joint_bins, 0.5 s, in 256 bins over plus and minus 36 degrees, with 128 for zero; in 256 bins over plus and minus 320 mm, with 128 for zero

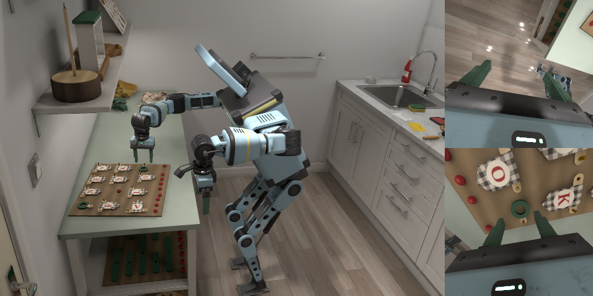R joints 116 4 -85 60 85 -94 -20, 597 -11 64, 0 -1 -100, 97 -24 0, 61. L joints 17 114 12 85 113 -92 1, 428 579 214, 0 0 -100, 0 -100 0, 110. Torso joints 396. Base. Camera 649 1609 977, -24 -85 -47, -97 25 4

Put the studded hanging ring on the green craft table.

126 123 127 121 126 130 120 141 128 128 128 128 128 128 128 255 128 128 128 128
